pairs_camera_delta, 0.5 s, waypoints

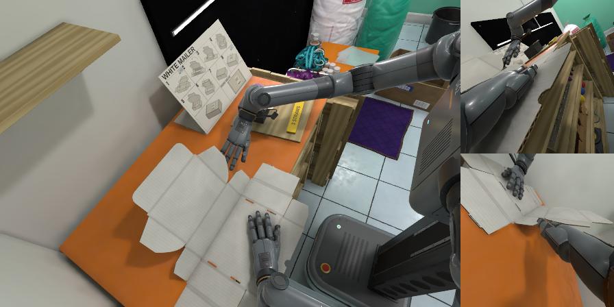R 25 -5 913, -18 60 78, -42 67 -62, 28, tips 57 103 74, 33 143 97, 6 153 102, -22 145 97. L 124 303 791, 12 17 98, 18 96 -19, 28, tips 58 -103 74, 33 -142 96, 6 -153 100, -22 -145 96. Camera 1641, -14 -57 -81

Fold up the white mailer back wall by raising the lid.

R: position x=+83 y=-18 z=+8 rotation rx=-3.6 ry=+18.4 rz=+8.8 grip=+1 thumb thumb_x=+1 thumb_y=+0 thumb_z=+0 index index_x=+0 index_y=+0 index_z=+0 middle middle_x=+0 middle_y=+0 middle_z=+0 ring ring_x=+0 ring_y=+1 ring_z=-1 | L: position x=+2 y=+9 z=+8 rotation rx=-3.3 ry=+1.7 rz=-1.0 grip=-16 index index_x=-1 index_y=+4 index_z=+5 middle middle_x=+0 middle_y=+10 middle_z=+11 ring ring_x=+1 ring_y=+12 ring_z=+12
